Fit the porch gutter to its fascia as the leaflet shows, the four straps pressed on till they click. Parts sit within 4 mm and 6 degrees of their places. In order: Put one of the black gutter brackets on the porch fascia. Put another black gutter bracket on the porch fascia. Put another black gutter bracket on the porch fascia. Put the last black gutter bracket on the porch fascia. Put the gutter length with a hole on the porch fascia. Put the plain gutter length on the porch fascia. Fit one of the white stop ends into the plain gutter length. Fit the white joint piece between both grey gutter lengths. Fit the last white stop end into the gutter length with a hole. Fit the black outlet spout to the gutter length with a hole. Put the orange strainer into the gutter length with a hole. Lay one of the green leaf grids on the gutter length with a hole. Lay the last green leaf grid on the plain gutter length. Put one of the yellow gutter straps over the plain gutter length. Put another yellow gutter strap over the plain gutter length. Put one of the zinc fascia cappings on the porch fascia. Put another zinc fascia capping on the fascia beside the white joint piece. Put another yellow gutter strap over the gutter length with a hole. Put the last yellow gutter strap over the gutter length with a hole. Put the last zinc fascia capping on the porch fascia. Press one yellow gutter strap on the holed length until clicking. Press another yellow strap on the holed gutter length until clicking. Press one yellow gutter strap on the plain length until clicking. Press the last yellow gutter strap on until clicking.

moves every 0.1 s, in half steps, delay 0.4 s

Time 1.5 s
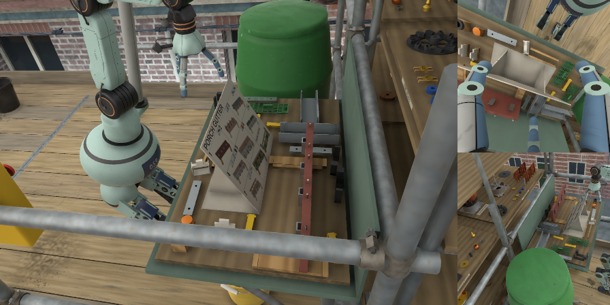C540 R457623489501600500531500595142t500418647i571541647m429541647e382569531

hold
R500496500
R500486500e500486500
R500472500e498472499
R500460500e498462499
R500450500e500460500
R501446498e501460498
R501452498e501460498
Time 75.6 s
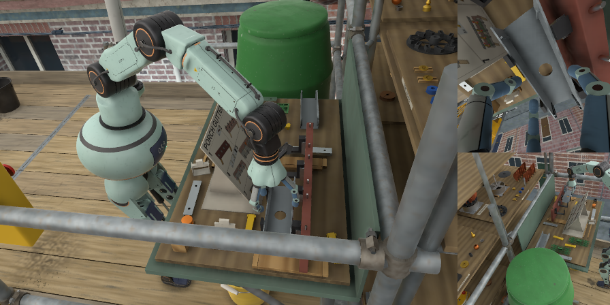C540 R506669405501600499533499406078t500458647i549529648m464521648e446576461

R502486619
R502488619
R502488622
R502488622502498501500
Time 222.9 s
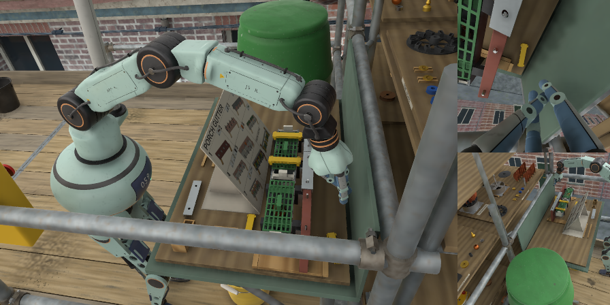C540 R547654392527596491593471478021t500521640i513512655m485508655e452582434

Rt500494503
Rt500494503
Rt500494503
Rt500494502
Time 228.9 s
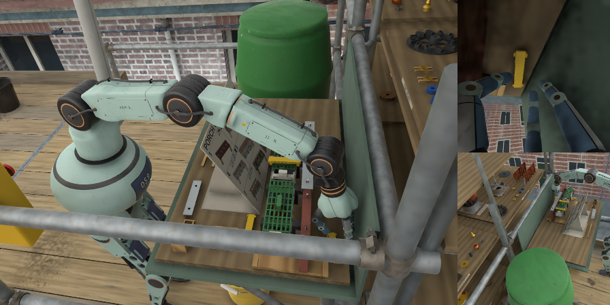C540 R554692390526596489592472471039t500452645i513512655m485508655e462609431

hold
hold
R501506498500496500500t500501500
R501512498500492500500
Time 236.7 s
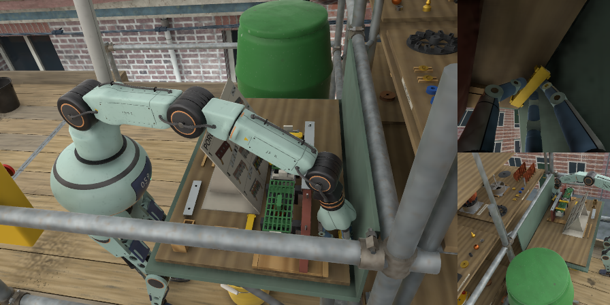C540 R555701390527596491593472478023t500477650i513513655m485509656e462616430

R497448500500514500500
R497436500
R498432499
R501430498
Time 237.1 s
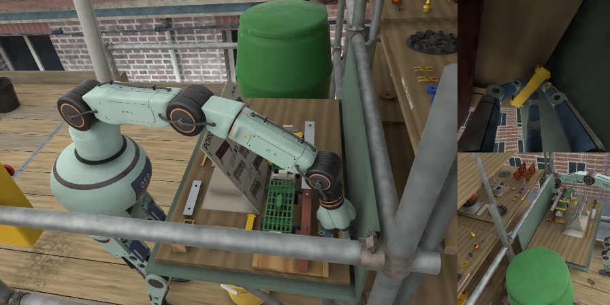C540 R554698390526596489592472472023t500477650i513513655m485509656e462612431

R500428500
R496424505500506500500
R487422510502514501500
R467422524507534504500
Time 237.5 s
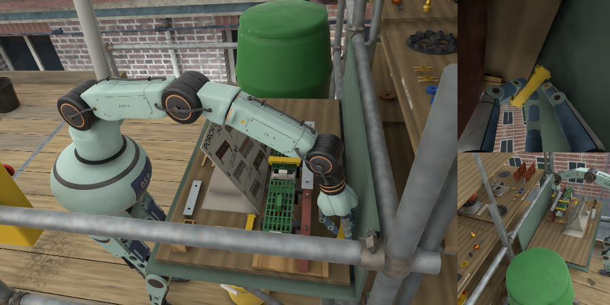C540 R554684390526596488590472468023t500477650i513513655m485509656e461603432

R447428539513554506500
R436434548512566507500
R435444550510568506500
R435464550508568506500
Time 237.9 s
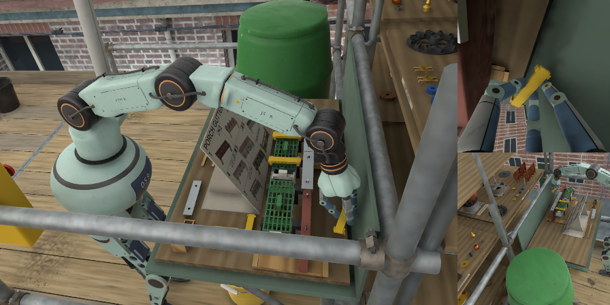C540 R552668391525596487588472461023t500477650i513513655m485509656e457591435

R433486548508570506500
R435510550508570506500
R437526547505568507500
R443534543502562507500
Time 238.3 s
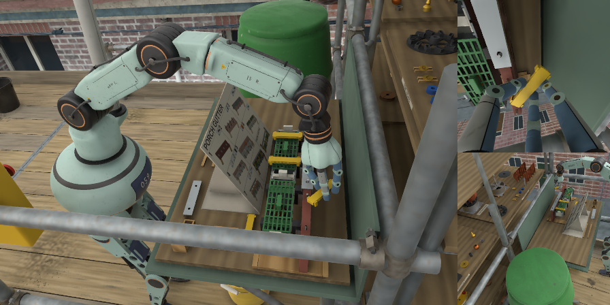C540 R538655401515598486560480422023t500477650i513513655m485509656e449573442

R451536537502552504500
R469534521500532503500
R488528508500514503500
R497518503
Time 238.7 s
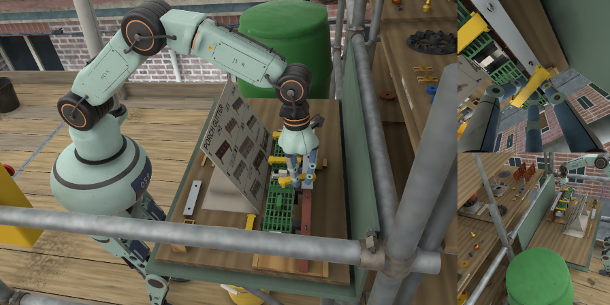C540 R524658412504599486514485402023t500477650i513513655m485509656e444565447

hold
hold
hold
R500506497503500500500
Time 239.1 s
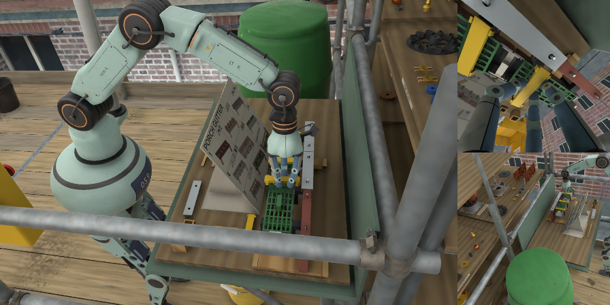C540 R518664416499599486494486401023t500477650i513513655m485509656e445565448

R500514497506502500500
R498518499506502500500
R497516500503500500500
hold
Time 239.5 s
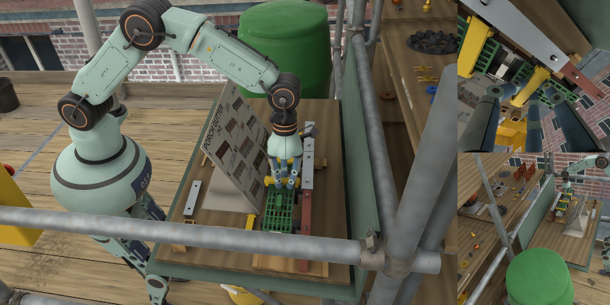C540 R518665416499599486494486401023t500477650i513513655m485509656e445565448

R500502500
hold
hold
Rt500497499
